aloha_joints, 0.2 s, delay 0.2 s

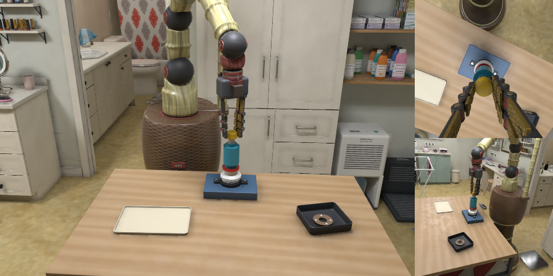R joints -24 2 28 96 0 53 0, 505 215 1086, 0 0 -100, -41 91 0, 34. Torso joints 250. Base. Camera 1662 164 1545, -92 -2 -39, -2 100 -1
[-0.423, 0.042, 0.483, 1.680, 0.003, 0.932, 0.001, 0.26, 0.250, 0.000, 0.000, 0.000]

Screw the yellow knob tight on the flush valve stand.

[-0.423, 0.046, 0.482, 1.678, 0.005, 0.938, 0.887, 0.18, 0.250, 0.000, 0.000, 0.000]
